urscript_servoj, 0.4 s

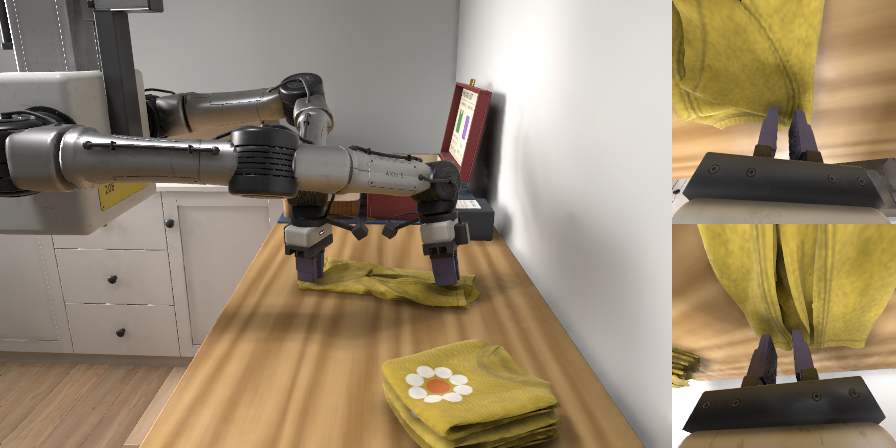R joints 89 3 -108 44 88 -78 -121, 710 -84 44, 16 -21 -96, 29 95 -15, 22. L joints 98 8 -115 99 95 -66 65, 455 -39 27, 0 0 -100, -39 -92 0, 17. Torso joints 333. Base. Camera 575 -971 427, -7 95 -31, 100 7 -1
servoj([1.5616, 0.0581, -1.8936, 0.7663, 1.5293, -1.3530, -2.1188]) # right
rq_move(195) # right
servoj([1.7133, 0.1362, -1.9999, 1.7223, 1.6557, -1.1468, 1.1403]) # left
rq_move(209) # left
set_torso([0.333])
set_base([0.000, 0.000, 0.0000])

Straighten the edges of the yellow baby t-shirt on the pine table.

servoj([1.5991, 0.1041, -1.8671, 0.8342, 1.5690, -1.3807, -1.9368]) # right
servoj([1.7265, 0.1472, -1.9826, 1.7252, 1.6705, -1.1656, 1.1417]) # left
rq_move(182) # left
set_torso([0.336])
